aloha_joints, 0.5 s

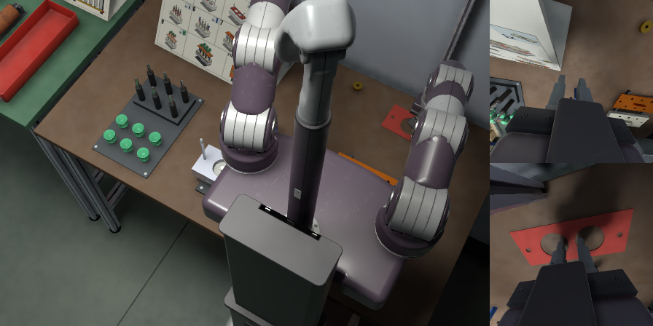R joints -10 80 16 53 -1 32 14, 535 -104 24, -1 -1 -100, -6 -100 1, 25. L joints 18 42 25 89 0 24 -18, 451 316 173, 0 0 -100, 1 -100 0, 25. Torso joints 918. Base. Camera -489 -173 1573, 38 26 -89, 52 -86 -3
[0.315, 0.733, 0.435, 1.548, 0.002, 0.425, -0.306, 0.27, -0.178, 1.388, 0.278, 0.924, -0.010, 0.557, 0.249, 0.27, 0.918, 0.000, 0.000, 0.000]

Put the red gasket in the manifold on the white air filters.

[0.315, 0.734, 0.434, 1.547, 0.002, 0.426, -0.306, 0.27, -0.177, 1.436, 0.267, 0.885, -0.010, 0.556, 0.247, 0.27, 0.918, 0.000, 0.000, 0.000]
